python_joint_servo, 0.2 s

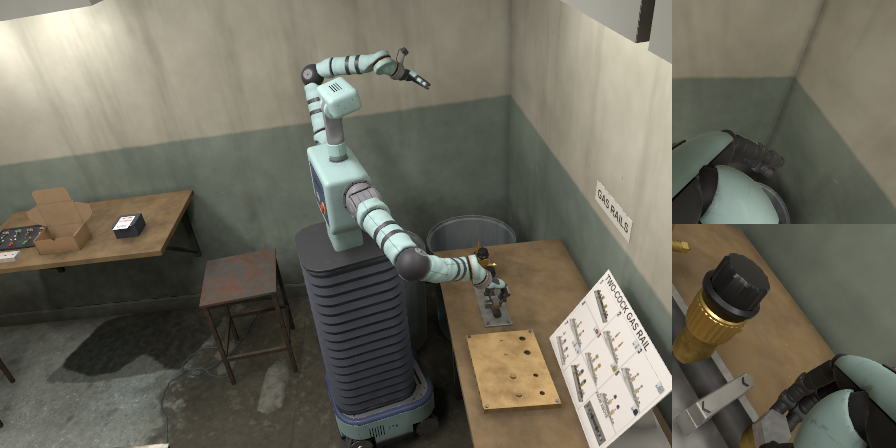R joints 9 86 -45 113 40 -38 74, 366 -420 54, 0 1 -100, 100 -4 -1, 17, tips 10 24 104, 17 55 105, 3 53 104. L joints 8 145 25 111 -82 65 -59, 425 236 598, 65 -54 -53, -41 -84 36, 81, tips 13 10 103, 18 -89 104, 3 -89 105. Torso joints 376. Base. Camera -292 -1665 1287, 12 84 -53, 96 -24 -16
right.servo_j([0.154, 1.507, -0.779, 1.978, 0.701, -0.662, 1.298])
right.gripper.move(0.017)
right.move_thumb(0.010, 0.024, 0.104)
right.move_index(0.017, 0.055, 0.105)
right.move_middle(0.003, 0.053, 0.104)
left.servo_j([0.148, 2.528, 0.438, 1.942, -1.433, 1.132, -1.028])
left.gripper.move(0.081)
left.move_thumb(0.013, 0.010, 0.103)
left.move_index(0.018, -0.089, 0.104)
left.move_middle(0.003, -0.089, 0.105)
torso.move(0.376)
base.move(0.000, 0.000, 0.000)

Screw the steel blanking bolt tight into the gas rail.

right.servo_j([0.119, 1.400, -0.682, 2.047, 0.704, -1.109, 1.762])
right.gripper.move(0.002)
right.move_thumb(0.018, 0.049, 0.094)
right.move_index(0.017, 0.039, 0.099)
right.move_middle(0.003, 0.048, 0.102)
left.servo_j([0.147, 2.531, 0.440, 1.937, -1.430, 1.135, -1.032])
torso.move(0.375)
